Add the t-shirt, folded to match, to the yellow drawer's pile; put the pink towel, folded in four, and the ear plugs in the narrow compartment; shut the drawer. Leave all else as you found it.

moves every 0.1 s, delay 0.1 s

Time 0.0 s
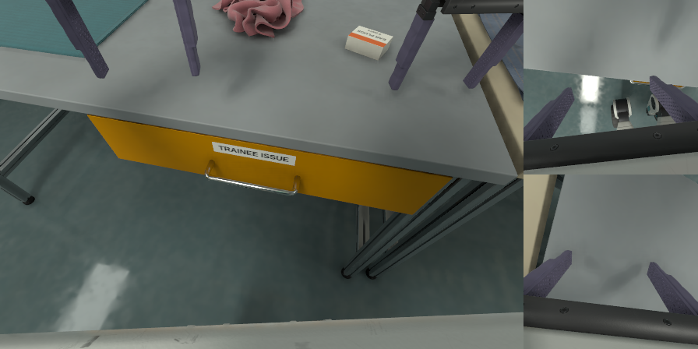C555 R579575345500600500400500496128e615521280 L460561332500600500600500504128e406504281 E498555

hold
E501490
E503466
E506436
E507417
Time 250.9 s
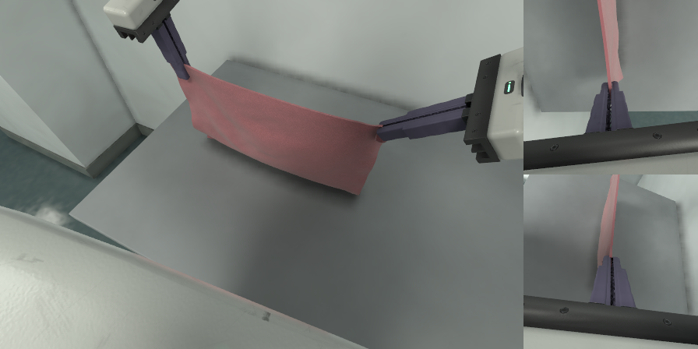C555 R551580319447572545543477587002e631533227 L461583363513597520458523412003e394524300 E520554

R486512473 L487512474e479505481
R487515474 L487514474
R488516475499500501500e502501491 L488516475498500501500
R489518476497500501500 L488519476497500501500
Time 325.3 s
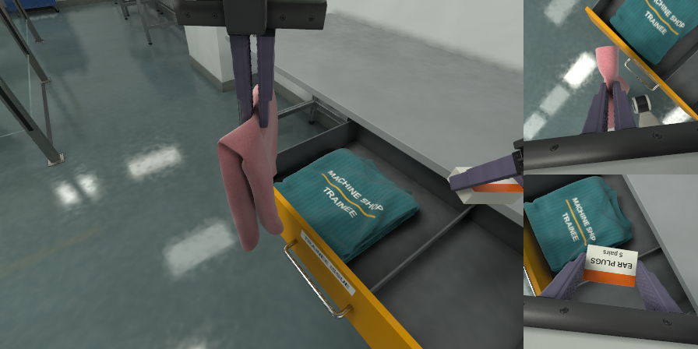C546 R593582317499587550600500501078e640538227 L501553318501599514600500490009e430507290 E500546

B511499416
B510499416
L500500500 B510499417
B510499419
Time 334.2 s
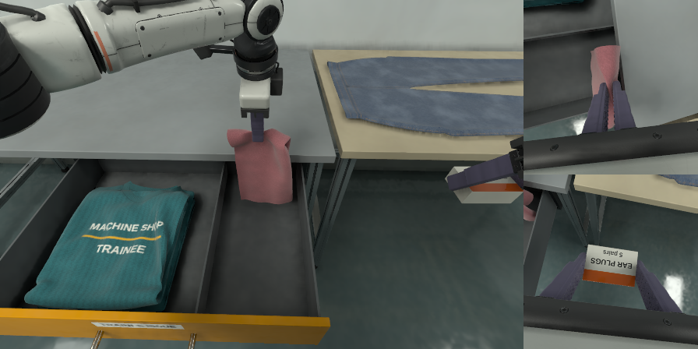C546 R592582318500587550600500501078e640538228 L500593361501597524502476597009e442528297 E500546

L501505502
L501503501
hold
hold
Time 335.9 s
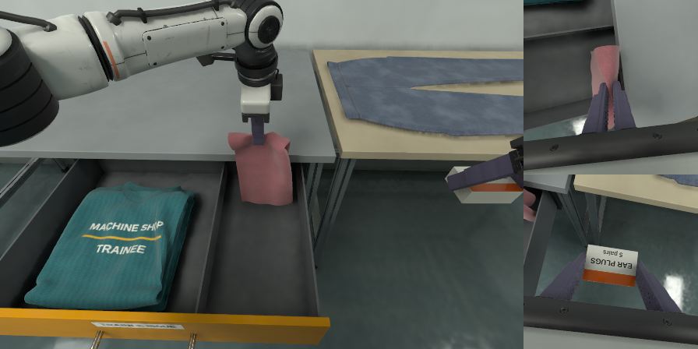C546 R592582318500587550600500501078e640538228 L500595362501597524502476597009e443529297 E500546

L498503500
L497504499
L495506499
L494507498e493500500
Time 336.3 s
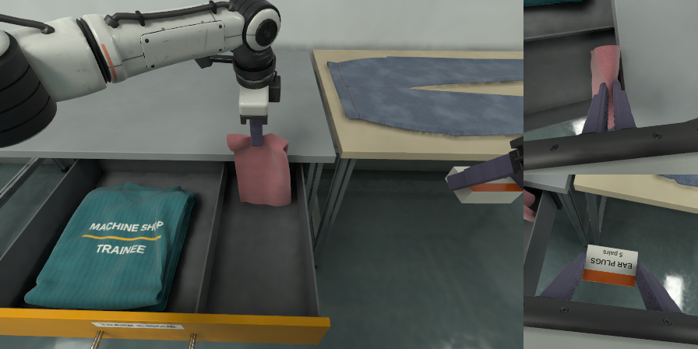C546 R592582318500587550600500501078e640538228 L499596362501597524502476597009e441530297 E500546

L494508497e493499500
L495507495
L496507493
L497507491
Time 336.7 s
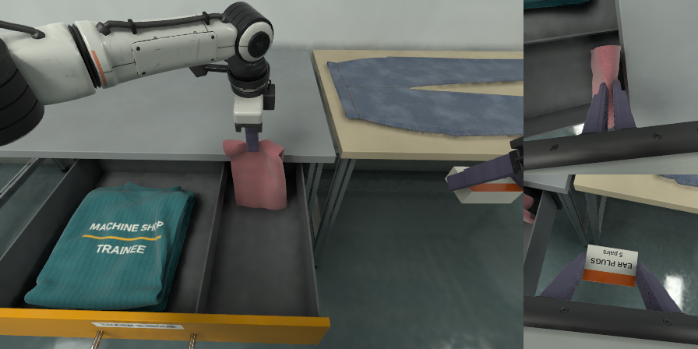C546 R592582318500587550600500501078e640538228 L497600360501597524502476597009e437530297 E500546

L498507489
L499507488
L499507487
L500507486
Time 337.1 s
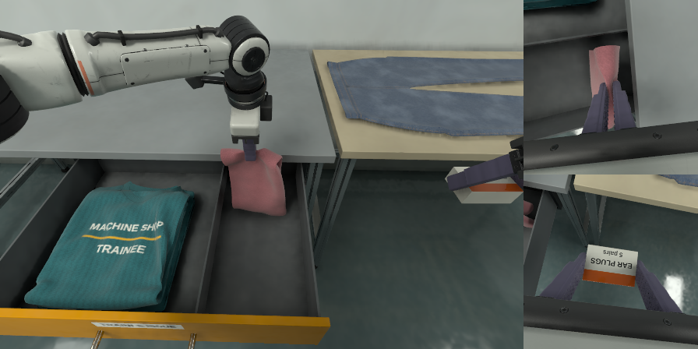C546 R592582318500587550600500501078e640538228 L496603355501597524502476597009e433531297 E500546

L500508486
L500510486
L500510487
L501511487
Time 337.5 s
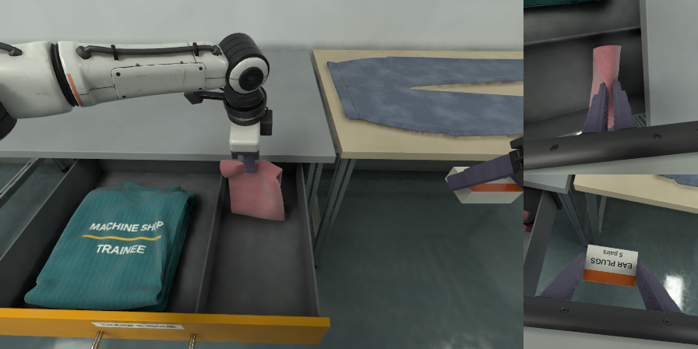C546 R592582318500587550600500501078e640538228 L496607349501597525502475597009e430532297 E500546

L501512487
L501513487499499500500e498503500
L501514487e499502500
L501514487499500500500
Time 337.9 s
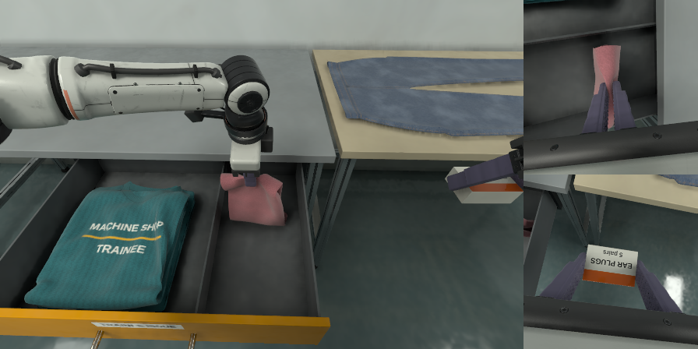C546 R592582318500587550600500501078e640538228 L497613343500597524502476597009e429534296 E500546

L500514488499500500500
L501514488
L501515488499499499500
L501515487
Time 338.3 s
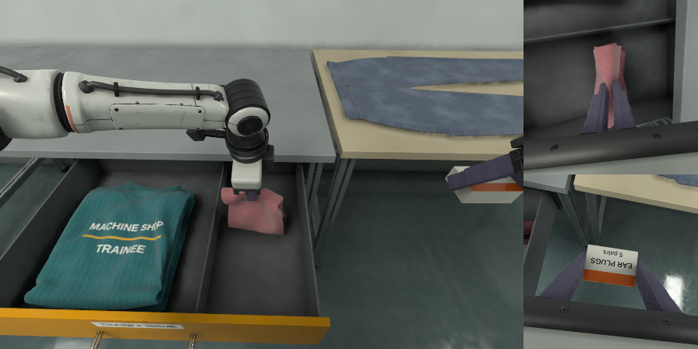C546 R592582318500587550600500501078e640538228 L497618338500597523502477597009e428537296 E500546

L501515487499500500500
L501513489499500500500
L501512490
L501509493499499500500
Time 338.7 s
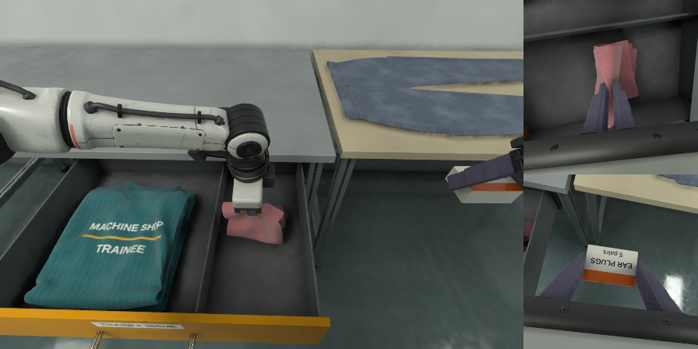C546 R592582318500587550600500501078e640538228 L497625333501598522502478598009e427540296 E500546

L501506495
L500503497499500500500
L500501498
hold
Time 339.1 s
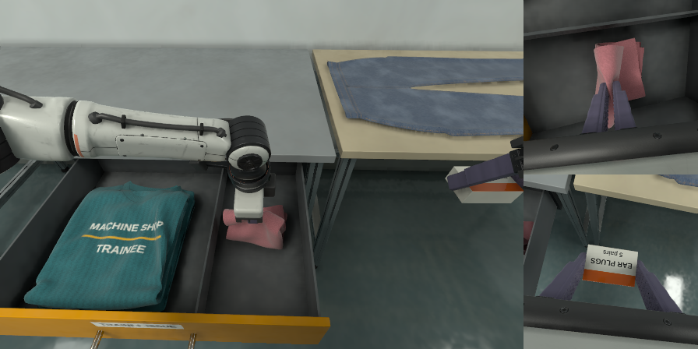C546 R592582318500587550600500501078e640538228 L497627331500598521502479598009e428541296 E500546

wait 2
L500501500
L500501499
L499503498
L499505496500500500500
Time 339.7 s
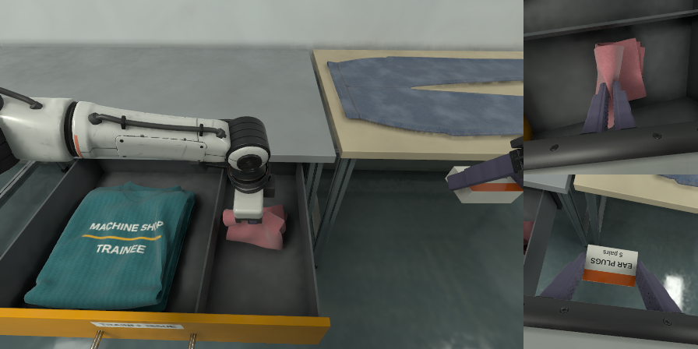C546 R592582318500587550600500501078e640538228 L497627331501598521502479598009e427541296 E500546

L499507494500501500500e500501500
L498509493500501500500e500502500
L498511491500501500500e496504499
L498513490499502499500e496506499
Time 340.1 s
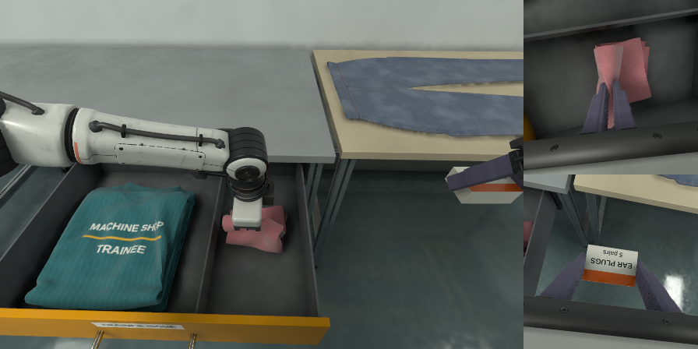C546 R592582318500587550600500501078e640538228 L497631328501598521504479598009e427543296 E500546

L498514490499502500500e497508499
L498514490500502500500e495513498
L498513489500502500500e496515498
L498512490499502500500e494516497
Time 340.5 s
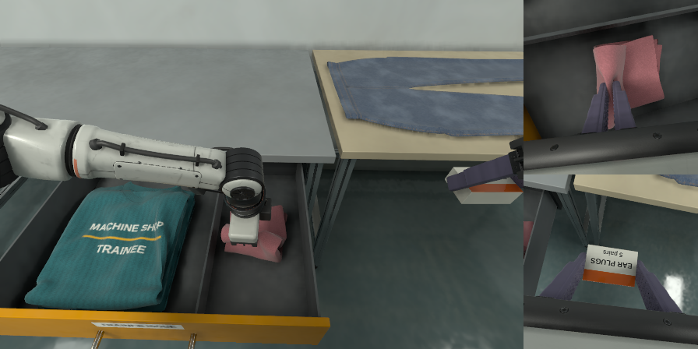C546 R592583318500587550600500501078e640539228 L496638324502598521508479597009e425548295 E500546

L499511490e496516497
L499511491499501500500e496514497
L499511491499502500500e498510498
L499510491e498509498
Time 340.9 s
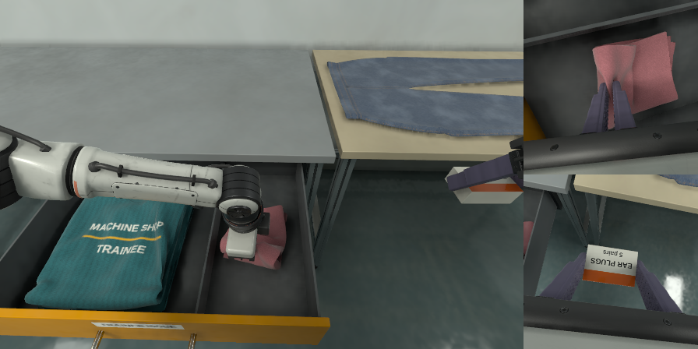C546 R592582318500587550600500501078e640538228 L495642320502598520510480598009e423553294 E500546

L499510491499501500500e497511497
L499510491499501500500e498511497
L499510491499502500500e498510497
L499509491e499507498
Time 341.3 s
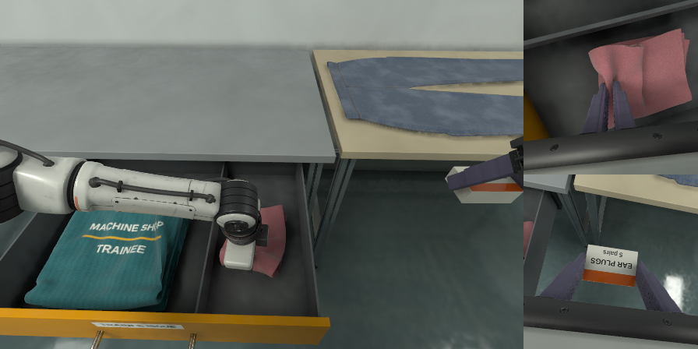C546 R592582318500587550600500501078e640538228 L495647316503598519512481597009e422558293 E500546

L499508492499501500500e499507498
L499508493498501501500e499507498
L499507494
L499505496499501500500
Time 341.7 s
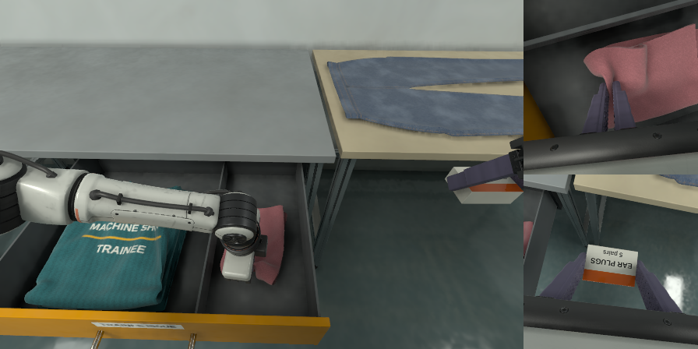C546 R592582318500587550600500501078e640538228 L495650312502598517513482598009e422561292 E500546

L499503497e498505498
Le498508497
hold
hold
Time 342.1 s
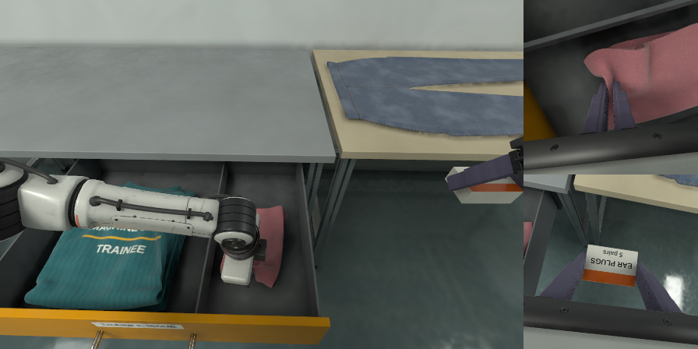C546 R592582318500587550600500501078e640538228 L494651312503598517514482597009e421563291 E500546

hold
hold
Le499508497
L500501498499501500500
L499502497e498509496
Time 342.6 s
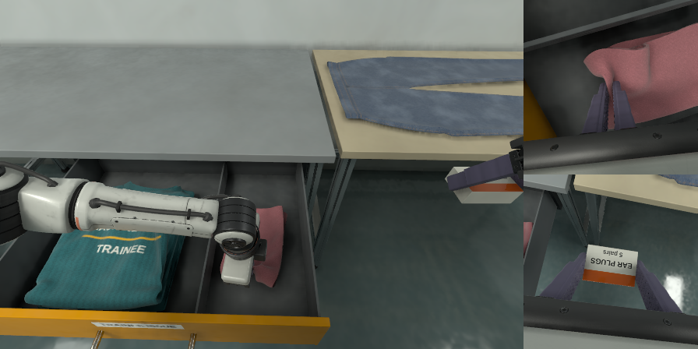C546 R592582318500587550600500501078e640538228 L494651311503598517514483597009e420565291 E500546

L499502497500502500500e498509496
L499502496e498509496
L500501497499502500500e498509496
L500501497e499508496
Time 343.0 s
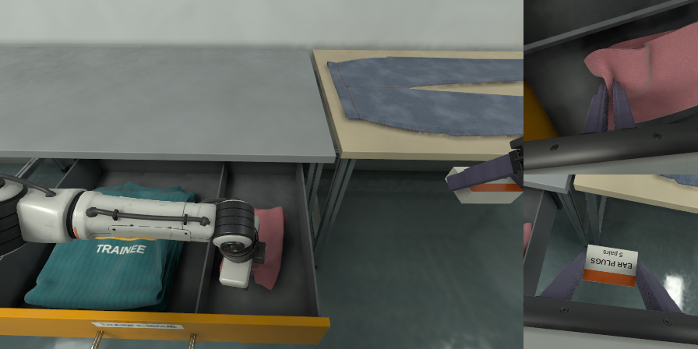C546 R592582318500587550600500501078e640538228 L494651310503598518516482597009e419568289 E500546

hold
hold
hold
L500502499500501501510
hold
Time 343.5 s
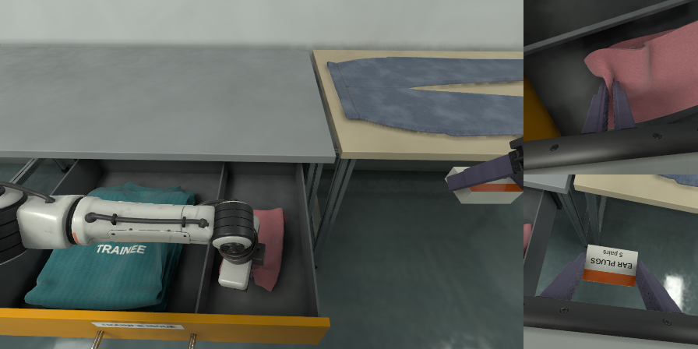C546 R592582318500587550600500501078e640538228 L494651310503598517517482597009e419569288 E500546

L500501499500500500500
hold
hold
hold
